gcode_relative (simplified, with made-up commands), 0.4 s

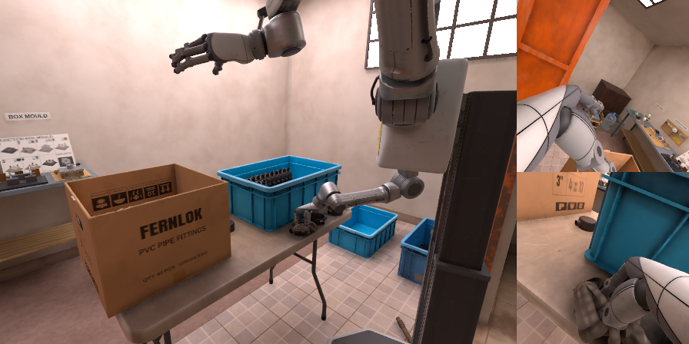R 443 -146 22, 4 25 -97, 99 -12 1, 0, tips 17 39 135, 26 53 135, 7 53 135, -11 47 60. L 540 379 705, 92 -14 -37, -19 -98 -8, 104, tips 9 10 133, 25 -112 135, 7 -113 135, -11 -113 131. Base. Camera 60 908 612, 48 -84 -26, -87 -50 -1

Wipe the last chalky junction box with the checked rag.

T1 G91 G1 X17.1 Y-5.7 Z-2.3
T2 G91 G1 X-3.3 Y-0.3 Z1.3
M100 (base) 0.1 0.5 0.1
